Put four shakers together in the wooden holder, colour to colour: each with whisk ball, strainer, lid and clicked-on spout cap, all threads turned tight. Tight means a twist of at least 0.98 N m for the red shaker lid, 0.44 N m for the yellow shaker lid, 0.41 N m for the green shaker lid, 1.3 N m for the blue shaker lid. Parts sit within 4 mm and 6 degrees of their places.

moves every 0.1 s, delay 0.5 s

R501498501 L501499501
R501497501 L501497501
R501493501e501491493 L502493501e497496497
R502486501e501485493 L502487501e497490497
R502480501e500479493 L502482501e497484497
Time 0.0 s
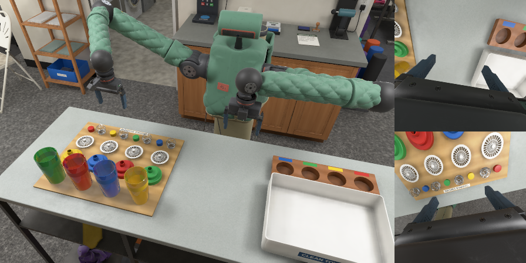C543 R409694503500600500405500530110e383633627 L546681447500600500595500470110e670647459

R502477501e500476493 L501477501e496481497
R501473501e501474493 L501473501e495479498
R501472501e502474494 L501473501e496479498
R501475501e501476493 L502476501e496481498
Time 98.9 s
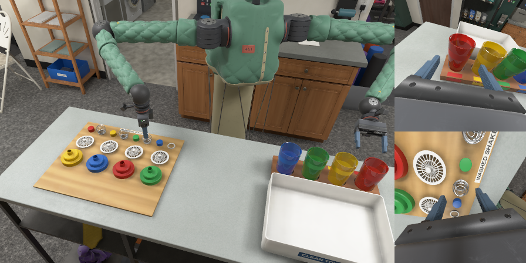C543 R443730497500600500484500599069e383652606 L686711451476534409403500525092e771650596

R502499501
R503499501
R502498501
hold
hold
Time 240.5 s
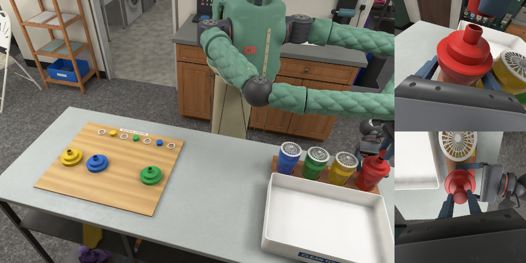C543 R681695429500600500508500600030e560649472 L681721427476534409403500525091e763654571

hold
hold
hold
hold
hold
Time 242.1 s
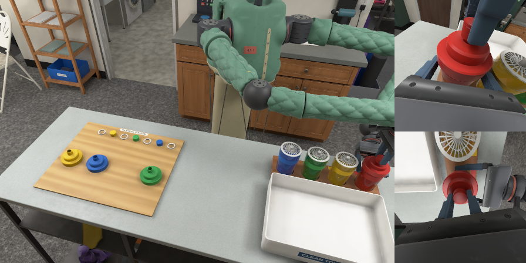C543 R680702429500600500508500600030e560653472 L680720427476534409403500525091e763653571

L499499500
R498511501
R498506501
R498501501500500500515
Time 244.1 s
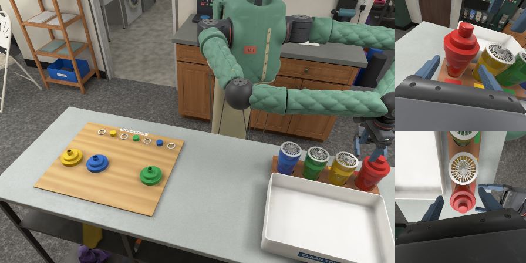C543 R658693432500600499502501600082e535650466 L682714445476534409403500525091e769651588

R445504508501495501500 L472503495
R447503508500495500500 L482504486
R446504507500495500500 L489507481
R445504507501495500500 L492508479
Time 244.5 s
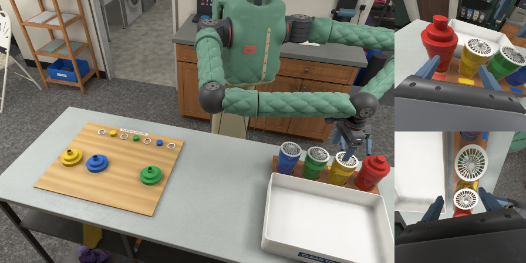C543 R635696435501600499494501600082e512654465 L666713450477534409403500525091e767651579

R447504507501495500500 L493507478
R446504507500495500500 L493506478
R446504507500495501500 L495505482
R445504507500495501500 L496504487
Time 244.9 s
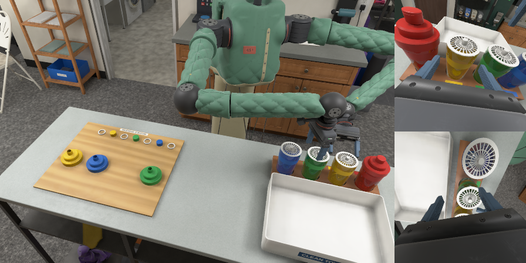C543 R611698438500600499486501599082e489656469 L656716445476534409403500525091e762653568

R446504508501495500500 L497501494
R446504508501495500500e458503522
R446504507500495500500e458501524
R446504507500495500500e459503526
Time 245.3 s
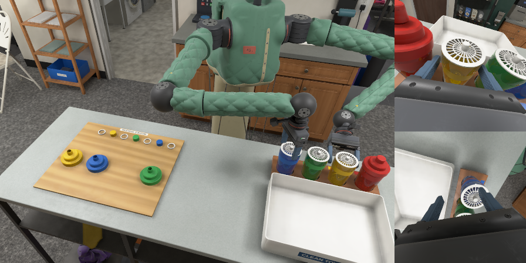C543 R588701440500600499478501598082e467658476 L654720435476534409403500525091e758655560

R446505507500495500500e462503527
R446505507500495501500
R446505507501495501500
R447504507501495500500
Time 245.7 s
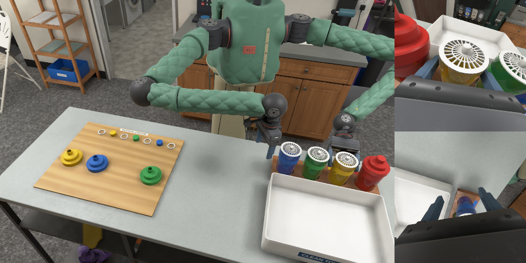C543 R564703443500600499471501596082e446658487 L653720434476534409403500525091e758655559

R446503507500495500500
R448504507500495500500
R446504507500495500500
R448503507500495500500e473495534
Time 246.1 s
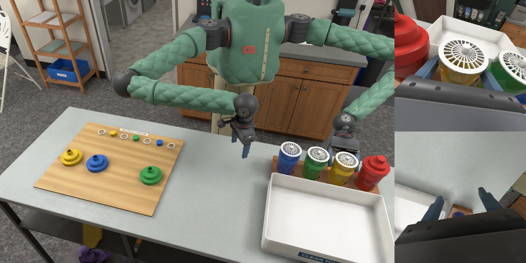C543 R541705446500600500463500593082e427659501 L653720434476534409403500525091e758655558

R447504507500495501500
R448504507500495501500
R448504508500495500500 L501499501
R447504508500495500500
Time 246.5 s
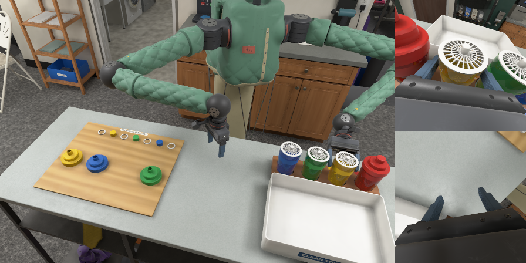C543 R518708449501600500456500590082e411659518 L653720434476534409403500525091e758655558

R447504508500495500500
R447503507500495500500
R447503507500495501500
R448504507500495501500
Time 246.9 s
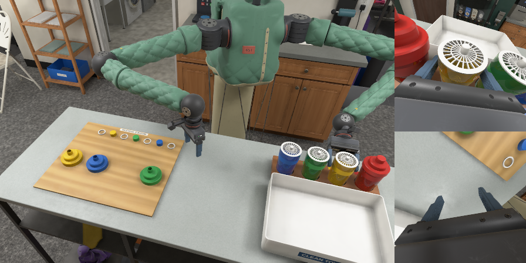C543 R494710452500600500449500586082e399656536 L653720433476534409403500525091e758656558

R448504507500495500500
R448503507500495500500
R447504508500495501500
R448504507499495501500
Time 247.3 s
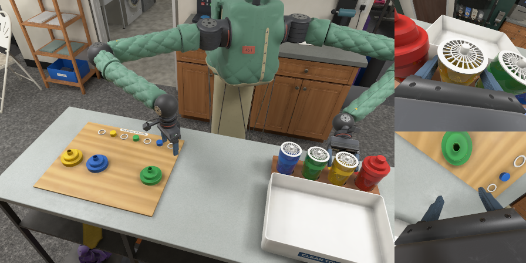C543 R471713455500600500443500582082e391654554 L653720434477534409403500525091e758656558

R448503507500495500500
R448503508500495500500
R449503507500495501500
R448504507500495501500e497499514
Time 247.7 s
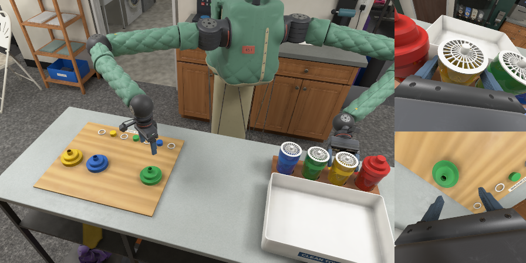C543 R447715457500600500437500577082e387651569 L653720434477534409403500525091e758656558

R449504507500495500500e497501513
R446503508499495500500e498501512
R447503507499495501500
R449504508500495501500
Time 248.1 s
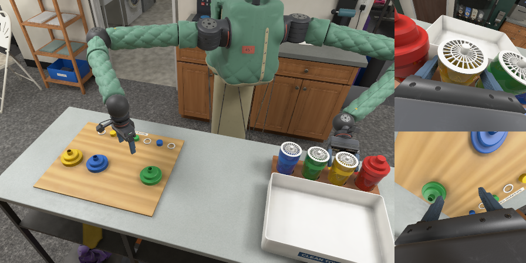C543 R424717460500600500431500572082e385648580 L653720434477534409403500525091e758656558

R450503507500495500500
R448503507500495500500
R448503508500495501500
R449503508500496501500
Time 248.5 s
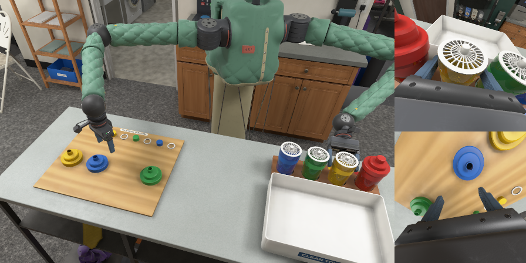C543 R400720463500600500425500566082e384648588 L653720434477534409403500525091e757656558

R456504506500496501500e500505493
R464506505
R476507503499498501500
R487507503
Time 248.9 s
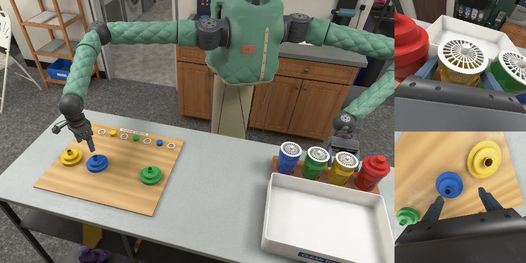C543 R377722466501600500420500560082e383646591 L653720433477534409403500525091e757656558

R496503502500500500500
R499499502
hold
hold
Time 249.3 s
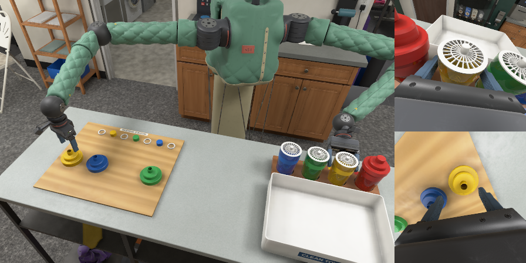C543 R361726468500600500418500557082e383647591 L653720433477534409403500525091e758656558

hold
hold
R502498501
R504497500 L503499502
hold
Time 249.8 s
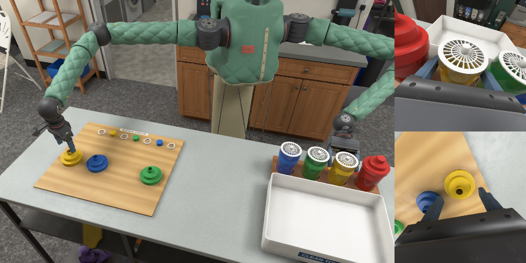C543 R359727468500600500418500557082e383647591 L653720433477534409403500525091e758656558

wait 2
R501500502
R501507502
R501515501
R501522501
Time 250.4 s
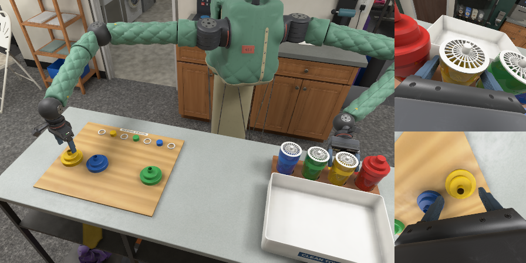C543 R360727468500600500418500557082e383647591 L654720434477534409403500525091e758656559

R501524502
R501519501
R501513501
R501506501
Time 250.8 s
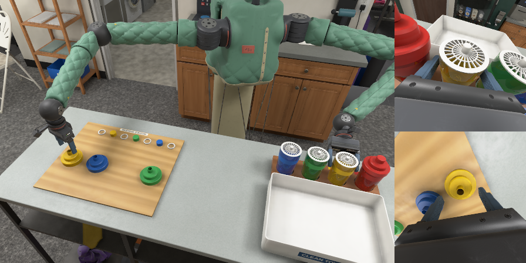C543 R360731468500600500418500557082e384647590 L654720434477534409403500525091e758656559

hold
hold
R501497501500500500460
R501498501500500500460
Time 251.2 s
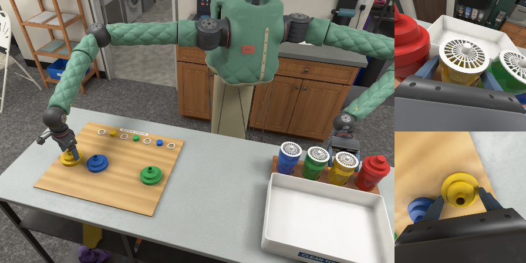C543 R360740468500600500418500557082e384648588 L654720434477534409403500525091e758656559

R500498501499500500460
hold
R501498502500500500460
R502498502500500500490
R501496501500500500490 L501499501
R501487501500500500490
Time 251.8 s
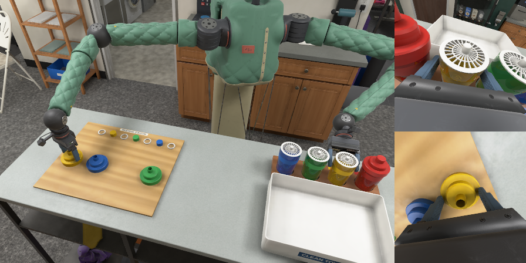C543 R360741468500600500418500557072e384648587 L654720434477534409403500525091e758656559

R502477501
R506464501
R513455500e499503503
R524456499500499501500e500503502
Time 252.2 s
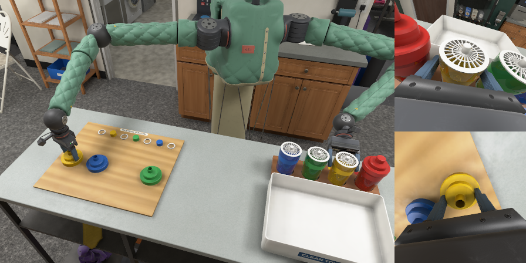C543 R360741468500600500418500557064e384648588 L654720434477534409403500525091e758656559

R535462497500498500500
R543470496500495500500
R549476495500493500500
R550484496500492499500
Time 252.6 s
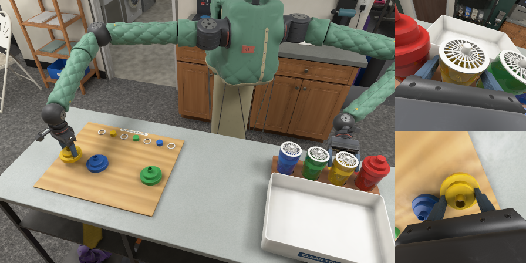C543 R362729468500600500418500557064e383647591 L654720434477534409403500525091e758656559

R553488496500491499500
R553491496500491500500
R554493496501492500500
R553494496500492499500e502506477
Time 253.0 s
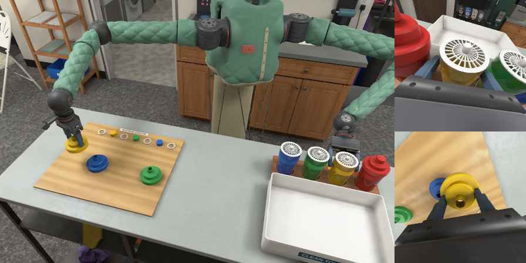C543 R378715466499600500415500552064e383646593 L654720434477534409403500525091e758656559

R553494495500492499500e502508477
R553494495500492500500
R553494496500492500500
R553494496500492500500
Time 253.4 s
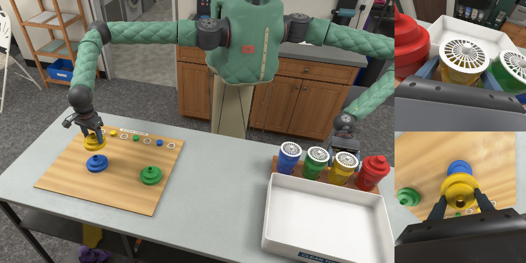C543 R400710464499600500409500541064e384646589 L654720434477534409403500525091e758656559

R554493496500491500500
R553494496500492499500
R554494496500492499500
R553493496500492500500
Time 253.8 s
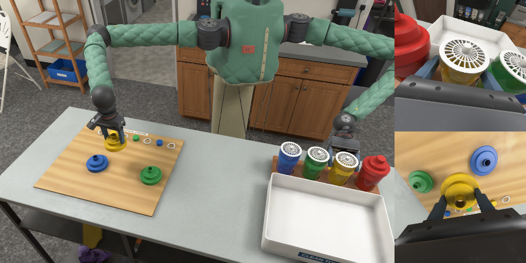C543 R423709461500600500404500530064e385649581 L654720434477534409403500525091e758656559

R552494496500491500500
R553494495500491500500
R553494495500492500500e515506456
R552494496500492499500e517504457
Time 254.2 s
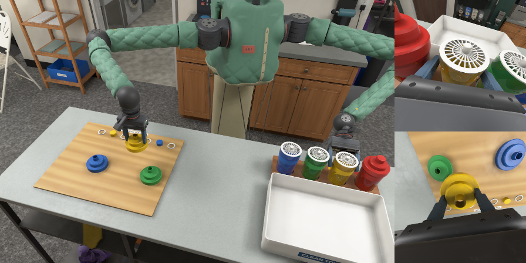C543 R447707458500600500402500517064e387651569 L654720434477534409403500525091e758656559

R552493496500492499500e519505457
R553494496500492500500e522507454
R554494496500492500500e524504453
R553494496500492500500e525505455
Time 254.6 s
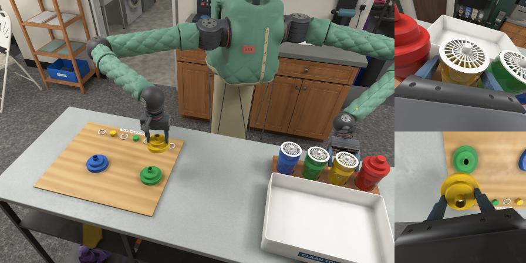C543 R470705456499600500400499504064e392653553 L654720434477534409403500525091e758656559

R553493496499491500500e528506455
R552494496499491500500e530505456
R554495496500492500500e534506454
R554494495500492499500e538504454
